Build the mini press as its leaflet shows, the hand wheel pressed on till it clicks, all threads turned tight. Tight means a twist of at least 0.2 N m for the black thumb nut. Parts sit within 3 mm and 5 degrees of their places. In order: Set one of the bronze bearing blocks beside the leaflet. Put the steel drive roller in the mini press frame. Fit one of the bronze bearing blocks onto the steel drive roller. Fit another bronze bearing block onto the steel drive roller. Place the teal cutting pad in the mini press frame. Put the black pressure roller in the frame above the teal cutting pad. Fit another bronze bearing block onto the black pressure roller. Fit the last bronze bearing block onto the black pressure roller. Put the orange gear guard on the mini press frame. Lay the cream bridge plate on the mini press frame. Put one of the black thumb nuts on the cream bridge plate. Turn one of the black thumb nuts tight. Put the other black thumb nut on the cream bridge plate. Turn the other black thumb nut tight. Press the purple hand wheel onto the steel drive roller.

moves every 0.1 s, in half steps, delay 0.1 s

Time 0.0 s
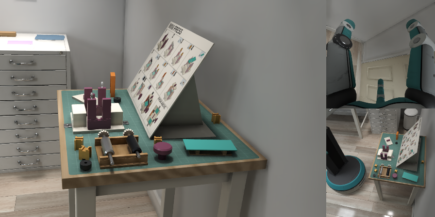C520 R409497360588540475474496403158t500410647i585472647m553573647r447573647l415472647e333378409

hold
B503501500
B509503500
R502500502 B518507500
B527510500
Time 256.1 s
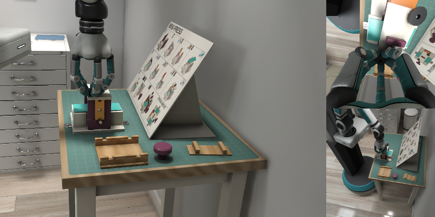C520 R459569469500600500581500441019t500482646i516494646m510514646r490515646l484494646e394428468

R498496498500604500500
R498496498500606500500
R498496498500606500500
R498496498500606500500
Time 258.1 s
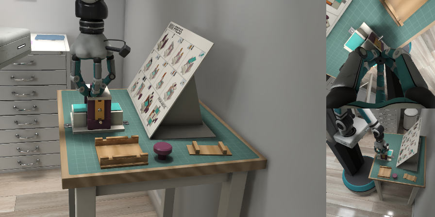C520 R459569469500600500402500481020t500482646i516495646m510514646r489514646l483494646e394428468

hold
R498498498
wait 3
R496496498500498500500t500512493i485506491m492486491r508484490l516505491
R496494498500496500500t500505498i494502497m497495497r503494497l506502497
R496494498500490500500t500499500i501500500m500501500r500501500l500501500
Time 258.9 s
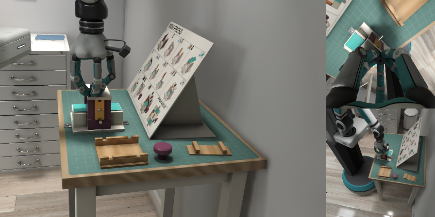C520 R459569469500600500402500480020t500482646i516494646m510514646r489514646l483494646e394428468

R498492498500478500500r500501500l499500500
R498494500500446500500m501500500r500501500
R498496500500414500500t500500499i500500499m501500499r500501499l500500499
R498498498500398500500t500498499i502499499m502501499r498502499l498500499
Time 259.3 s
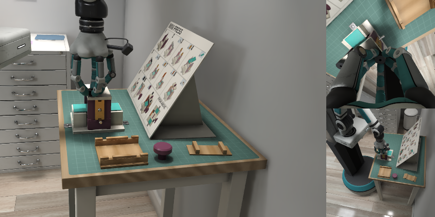C520 R459568469500600500412500452023t500480647i518495647m511516647r488516647l481493647e393427468

R498498498500394500500t500497499i502498499m502502499l497500499
R498498498500394500500t500497500r498502500
R498498500502396500500t500499500l499500500
R498498500502396500500i502499501m501501501
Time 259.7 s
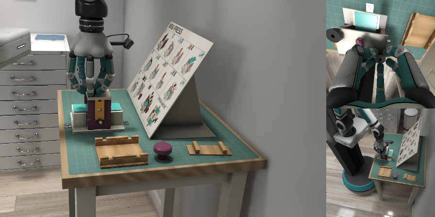C520 R459568468500600500472500404029t500477646i520493646m513518645r487517646l478493646e393427468

R498500498500396500500r500501501l500500501
R498500498500394500500
R500498498500394500500i501500500l499500500
R500498498500396500500
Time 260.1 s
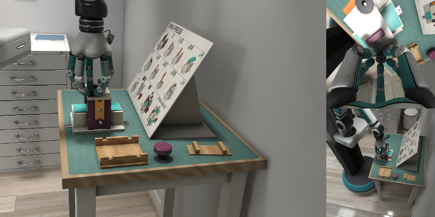C520 R459568469500600500548500413030t500477646i522492646m513519646r486519647l478493647e393427468

R498498498502396500500
R498500498502394500500
R498500498500394498500
R498498500500396498500
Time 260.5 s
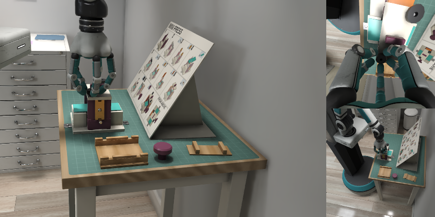C520 R459568468500600500596500473030t500477646i522493646m513519646r486519647l478493646e393427468

R498498500500396500500
R500498498500394500500
R500498498500394500500
R498498498500396500500
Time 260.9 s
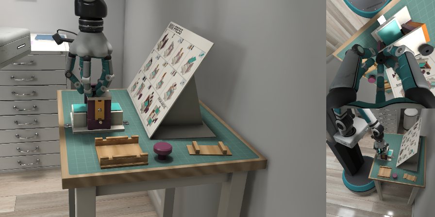C520 R459568469500600500587500549030t500477646i522493646m513519646r486519647l478493646e393427468

R498500498500396500500
R498500498500396500500
R500498498500394500500
R498498500500394500500
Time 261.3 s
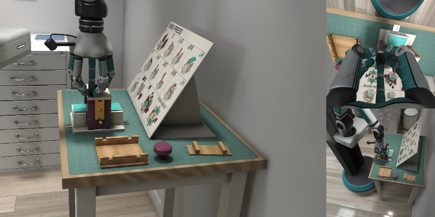C520 R459568468500600500527500596030t500477646i522493646m513519646r486519647l478493646e393427468

R498498500500396500500
R498498498500396498500
R500498498500394498500
R498500498500394500500
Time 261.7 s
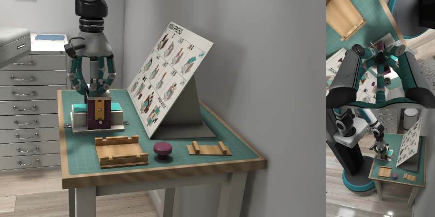C520 R459568469500600500450500587030t500477646i522493646m513519646r486519647l478493646e393427468

R498500498500396500500
R498498498500396500500
R498498498500422500500
R500498500500464500500
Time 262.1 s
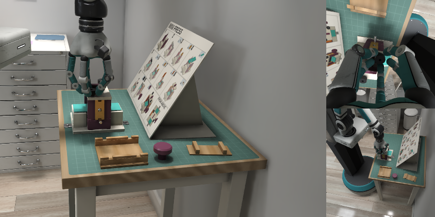C520 R459568468500600500404500528030t500477646i522493646m513519646r486519647l478493646e393427468

hold
hold
R498500498
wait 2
R498502498
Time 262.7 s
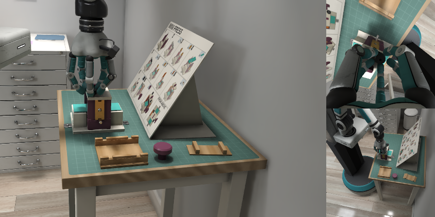C520 R459568469500600500402500520030t500477646i522493646m513519646r486519647l478493646e393427468

hold
hold
Rt500499500
R498500498502502500500t500503500i497501500m498497500r503497499l503501500
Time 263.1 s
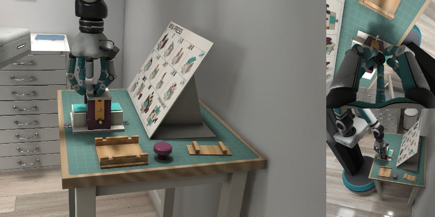C520 R459568469500600500402500520030t500477646i522493646m513519646r486519647l478493646e393428468

R498502498502506500500t500504500i496502500r503496499l504501500
R498502498500510500500m497496500r503496500
R498500498500522500500t500504500i496502500m497496500r502497500l504501500
R498498498500554500500t500499500i496501500m497496500r499500500l499500500
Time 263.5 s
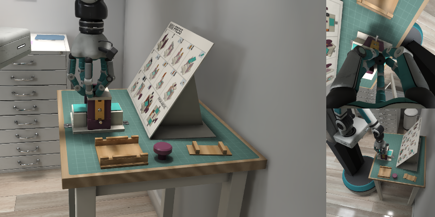C520 R459569469500600500404500529023t500480646i518494646m511515647r489516647l480494647e394428468

R498498498500586500500i496501500m500500499l499500500
R498500498500602500500t500501499i499500499m499498499r501498499l502500499
R500500498500606500500t500508497i493503496m494493496r506492496l510503496
R500498500500604500500t500513494i485505491m489486491r510485491l518505491
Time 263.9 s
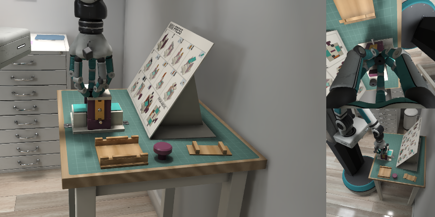C520 R458569468500600500446500584022t500481646i516494646m511514647r489516647l480494647e394428468

R500498498500604500500t500515492i480507487m486482486r513480486l522506487
R500498498500606500500m487483487r511481488
R500498498500606500500t500513493r511481487
R500498496500604500500i482508488
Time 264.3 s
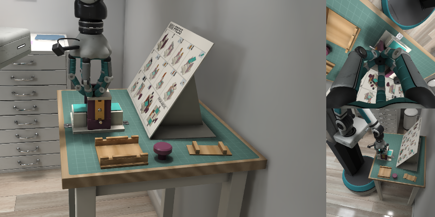C520 R458569469500600500522500598019t500483645i515494646m510513646r491516646l482495646e394428468

R500498496500604500500r510480487l520505488
R500496496500604500500
R500496496500604500500
R498498496500606500500
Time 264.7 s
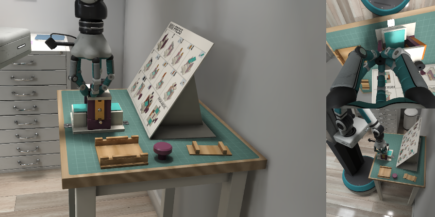C520 R459569469500600500584500554019t500483645i515494646m511513646r492516646l482495646e394428468

R498498496500606500500i482509488m486484487r508480487
R498496494500604500500
R498496494500604500500
R496496494500606500500
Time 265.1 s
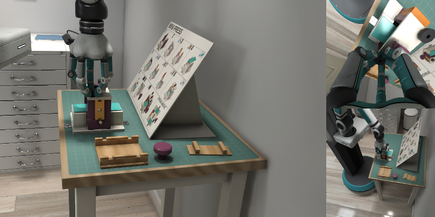C520 R459569469500600500598500478018t500482646i515494646m511513646r492516646l482495646e394428468

R496496494500606500500
R496496496502604500500
R494496496502604500500i483510488r508480488l520504489
R494496496500606502500
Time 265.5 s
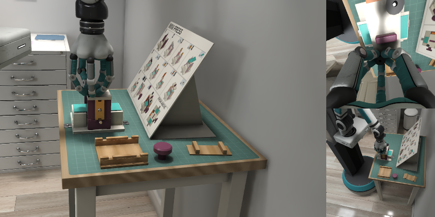C520 R459569469501600501553500415018t500482646i515494646m510513646r491515646l482495646e394428468

R494496496500606502500
R494496496500604500500
R494496498500604500500
R494496498500604502500
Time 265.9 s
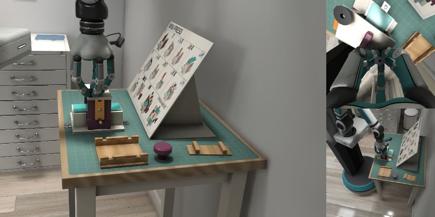C520 R459569468500600500477500403018t500482646i515494646m510513646r491515646l482494646e394428468

R494496498500606502500r508480488l520506488
R494496500500606500500
R494496500500604500500
R496496500500604500500
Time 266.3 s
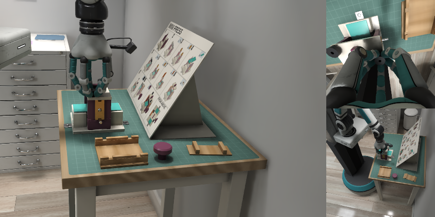C520 R459569468500600500415500448018t500482646i515494646m510513646r490515646l482494646e394428468

R496496500500578500500
R496496500500536500500
hold
hold
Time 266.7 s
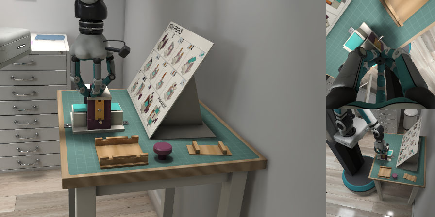C520 R459569468500600500402500481018t500482646i515494646m510513646r490515646l482494646e394428468

R498498500500496500500t500510495i488507492m491488492r506486492l515505492
R498498500500494500500t500503499i496502498m497496498r502496498l504501498
R498496500500488500500t500499500i501500500m501500500r500501500l499500500
R498494500500478500500
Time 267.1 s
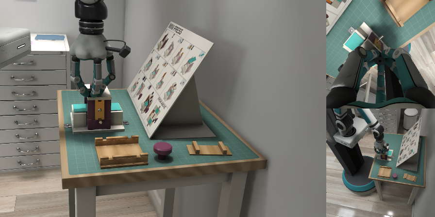C520 R459569468500600500403500477021t500481646i516494646m510514647r490516647l481494647e394428468

R496494500500444500500t500499499m500500499r500500499
R496496500500412500500i500500499m500500499r499500499l500500499
R498498500500398500500t500498499i502499499m501502499r498502499l497499499
R498498500500396500500i502498499m502502499r498502500
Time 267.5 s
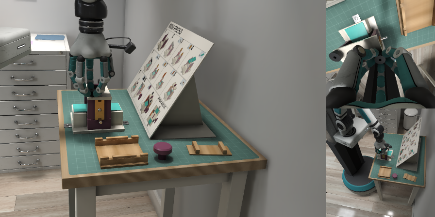C520 R459568468500600500430500428024t500479646i519494646m511515646r489517646l480493646e393428468

R498498500500394500500t500498500
R498498498500394500500t500500501m501501500
R498498498500396500500t500501500l500500501
R500500498500396500500t500500501i501500501m501502501r499501501
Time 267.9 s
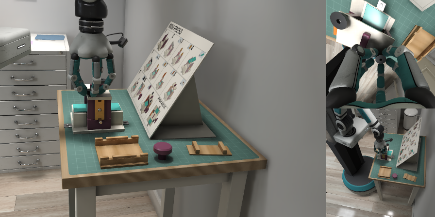C520 R459568468500600500502500400027t500478646i520492646m513517646r488518646l477492646e393427468

R498500498502394500500t500499500
R498498498502394500500
R498498498500396500500i501500500
R500498498500396500500r499500500
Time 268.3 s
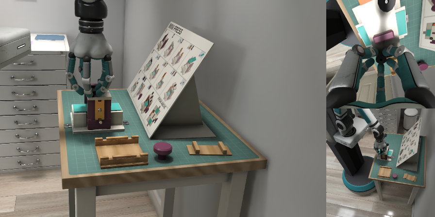C520 R459568468500600500573500431030t500477646i521492646m514518646r487519647l478493647e393428468

R500498500500396500500
R498500500500396500500
R498500498500394500500
R498498498500394500500
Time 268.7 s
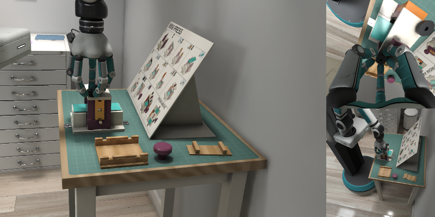C520 R459568469500600500600500503030t500477646i522492646m514518646r486519647l478493647e394428468

R498498498500396500500
R498498498500396500500
R500500498502394500500
R500500498502394500500
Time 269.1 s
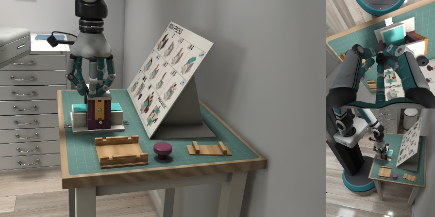C520 R459568468500600500568500573030t500477646i522492646m514518646r486519647l478493647e394428468

R498498498500396500500
R498498500500396498500
R498498500500396498500
R498498498500396500500
